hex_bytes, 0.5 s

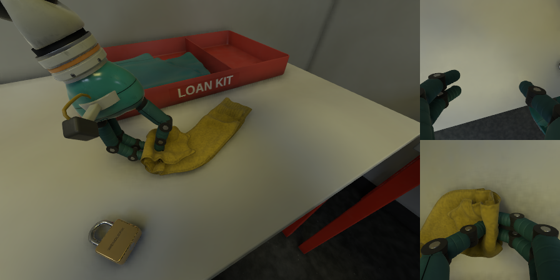R -100 223 204, 29 95 5, -95 30 -12, 6, tips 0 -11 142, 12 13 144, -12 12 144. L -371 59 20, -2 98 18, 99 -1 15, 78, tips 0 48 146, 12 -47 147, -12 -47 147. Base. Head -40 45. Camera 1046, 0 71 71, 100 0 0

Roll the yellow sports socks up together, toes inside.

8047C88108B7800800FFF8008547E68007B17FC8007B47EF80080080080080080060D800800800800800800800800800800800800800800
